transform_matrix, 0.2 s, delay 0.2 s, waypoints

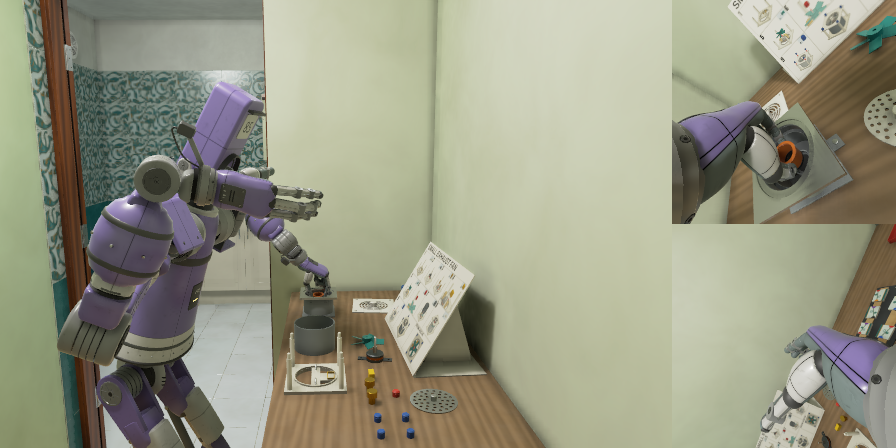R 426 -343 1380, 43 90 2, 84 -40 -36, 96, tips 15 -12 123, 21 106 124, 4 106 125, -13 107 122. L 270 450 924, 0 15 -99, -97 -24 -4, 18, tips 15 -23 124, 15 -68 125, 6 -45 63, -10 -43 55. Base. Camera 688 -1183 1455, -21 96 -16, 98 21 -1
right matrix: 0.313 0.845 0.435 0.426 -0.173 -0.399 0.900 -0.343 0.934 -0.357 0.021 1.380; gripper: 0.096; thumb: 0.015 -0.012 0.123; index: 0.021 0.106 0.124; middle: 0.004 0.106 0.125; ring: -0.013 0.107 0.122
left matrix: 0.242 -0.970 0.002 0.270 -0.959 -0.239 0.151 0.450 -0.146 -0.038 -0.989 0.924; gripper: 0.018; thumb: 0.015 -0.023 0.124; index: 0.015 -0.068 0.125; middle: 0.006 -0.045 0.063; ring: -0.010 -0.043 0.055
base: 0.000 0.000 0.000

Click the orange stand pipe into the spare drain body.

right matrix: 0.316 0.843 0.436 0.426 -0.172 -0.401 0.900 -0.343 0.933 -0.359 0.019 1.380
left matrix: 0.241 -0.971 -0.010 0.270 -0.954 -0.238 0.183 0.449 -0.180 -0.035 -0.983 0.911; gripper: 0.003; thumb: 0.017 -0.038 0.120; index: 0.018 -0.051 0.120; ring: -0.010 -0.042 0.056
